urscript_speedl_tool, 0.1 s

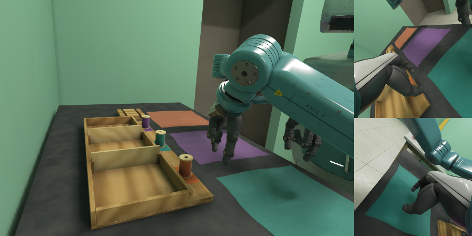R 306 202 490, -1 100 0, 21 0 -98, 29, tips 15 16 124, 15 77 125, 6 44 74. L 109 199 446, 0 100 0, 21 0 -98, 29, tips 15 -16 124, 15 -77 125, 6 -44 74. Base. Camera 1087, 2 28 96, 100 -7 0

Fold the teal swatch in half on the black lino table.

speedl(in_tool([0.000, 0.000, 0.000, 0.00, 0.00, 0.00]), a=5) # right
rq_move(178) # right
set_thumb([0.000, 0.000, 0.000]) # right
set_index([0.000, 0.000, 0.000]) # right
set_middle([0.000, 0.000, 0.000]) # right
speedl(in_tool([0.000, 0.000, 0.000, 0.00, 0.00, 0.00]), a=5) # left
rq_move(176) # left
set_thumb([0.000, 0.000, 0.000]) # left
set_index([0.000, 0.000, 0.000]) # left
set_middle([0.000, 0.000, 0.000]) # left
set_base([-0.072, -0.025, 0.44])
